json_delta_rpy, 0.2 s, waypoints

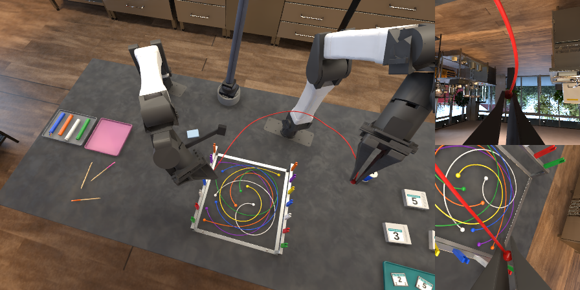R 419 137 202, 21 61 -76, 50 61 62, 7. L 359 427 389, 83 -13 -55, 26 95 16, 8. Camera 595 247 820, -39 -21 -90, -43 90 -2

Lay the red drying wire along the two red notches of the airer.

{"right": {"position": {"x": 16.7, "y": -25.3, "z": 7.9}, "rotation": {"roll": -1.0, "pitch": -0.5, "yaw": -4.1}, "grip": 0.05}, "left": {"position": {"x": 9.1, "y": 18.2, "z": -17.5}, "rotation": {"roll": -3.6, "pitch": 3.0, "yaw": 6.4}, "grip": 0.06}}
